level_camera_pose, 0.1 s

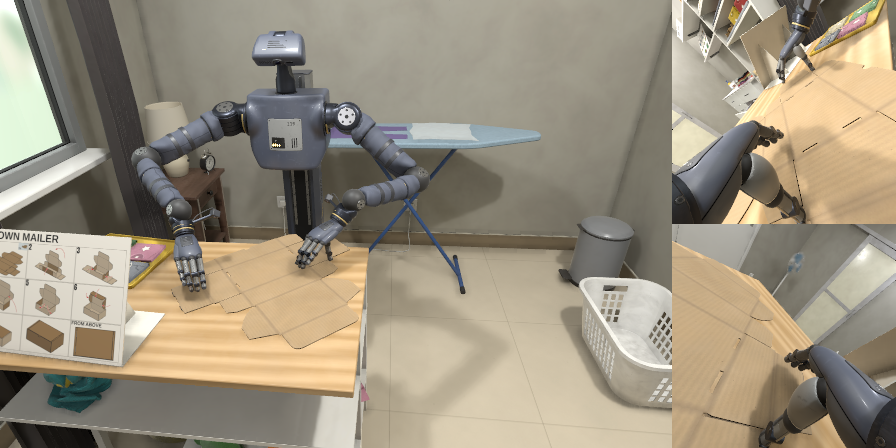R -425 719 1032, 9 97 -23, 38 -25 -89, 96, tips 14 -13 123, 21 106 124, 4 106 125, -13 107 122, -28 105 102. L -91 720 1126, -20 97 -14, 77 24 59, 96, tips 10 12 123, 21 -106 124, 4 -106 125, -13 -107 122, -28 -104 102. Base. Camera 745, -2 47 88, 100 3 0
R394680508509597477538475411096t500500500i500500500m500500500r500500500l500500500 L477680532480597486577524559096t500500500i500500500m500500500r500500500l500500500 B500500500

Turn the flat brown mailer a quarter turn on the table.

R394681517511597478545475414096t502498500i500499500l499500500 L479680522482597484572524565096t499498501
